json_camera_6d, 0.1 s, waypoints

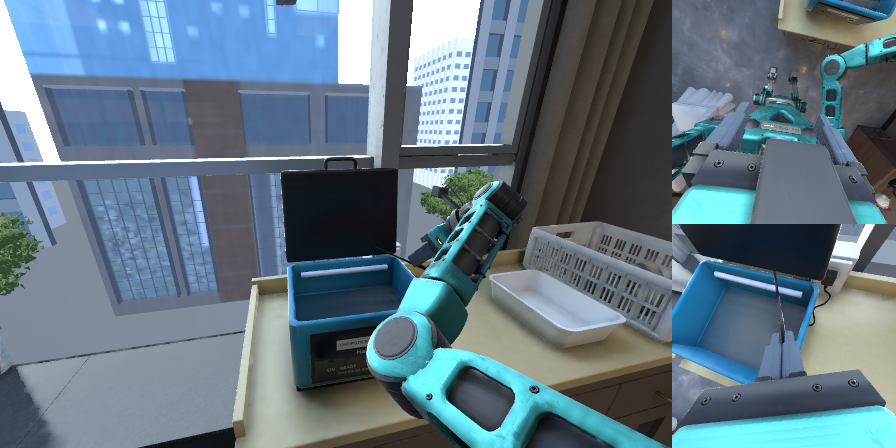R 183 78 588, -41 53 74, 78 -21 58, 6. L -74 -114 107, 0 94 34, 98 -7 20, 94. Camera 522, 0 -94 -34
{"right": {"position": [0.183, 0.078, 0.588], "rotation": [-0.468, -0.821, 0.327, 0.784, -0.215, 0.583], "gripper": 0.006}, "left": {"position": [-0.074, -0.114, 0.107], "rotation": [-0.214, -0.335, 0.918, 0.977, -0.074, 0.201], "gripper": 0.094}}

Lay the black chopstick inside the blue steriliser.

{"right": {"position": [0.113, 0.080, 0.599], "rotation": [-0.667, -0.738, 0.101, 0.509, -0.352, 0.786], "gripper": 0.000}, "left": {"position": [-0.074, -0.114, 0.107], "rotation": [-0.214, -0.335, 0.918, 0.977, -0.074, 0.201], "gripper": 0.094}}
